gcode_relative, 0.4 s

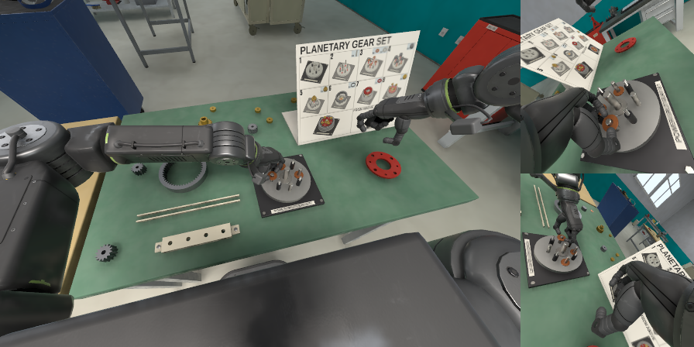R 353 -343 181, 1 0 -100, 82 58 0, 26, tips 14 13 90, 13 66 92, 5 37 62, -8 34 55, -18 33 49. L 373 -107 59, -12 -7 -99, -50 86 0, 12, tips 14 -22 91, 15 -55 92, 5 -38 52, -8 -36 47, -18 -36 43. Base. Head -13 57. Camera 120 -17 480, 53 -12 -84, -22 -98 0

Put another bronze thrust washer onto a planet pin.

T1 G91 G1 X0.0 Y0.0 Z0.0 A0.0 B0.0 C0.0 S26.1
T2 G91 G1 X0.0 Y0.0 Z0.0 A0.0 B0.0 C0.0 S15.0
T2 M100 (thumb) 0.3 6.5 2.0
T2 M100 (index) -0.9 -7.1 2.4
